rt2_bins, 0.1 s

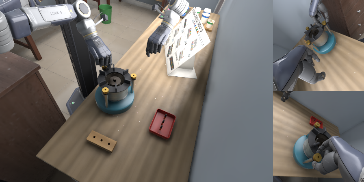R 341 -12 168, 0 0 -100, 97 24 0, 15, tips 16 26 124, 17 67 125, 7 45 63, -10 43 56, -22 42 51. L 385 235 191, 0 0 -100, -26 97 0, 21, tips 15 -22 125, 15 -72 125, 7 -43 74, -10 -40 66, -21 -39 60. Base. Camera 847 -221 649, -48 41 -77, 55 83 10

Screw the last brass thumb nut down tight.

0 128 128 128 128 128 164 205 128 128 128 128 128 128 128 128 128 128 128 128 128 128 128 128 128 128 128 128 128 199 128 128 128 128 128 128 128 128 128 128 128 128 128 128 128 128 128 128
